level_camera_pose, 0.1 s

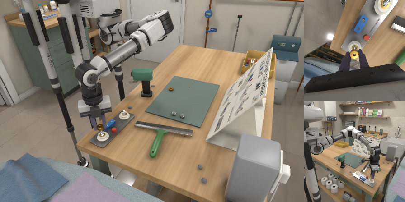R -220 549 612, 1 100 0, 97 -1 26, 24. Base. Camera 628, -2 58 81, 100 3 0
R445637403501600500597499526024 B500500500

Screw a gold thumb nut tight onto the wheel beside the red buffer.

R445640403501600500597500526000
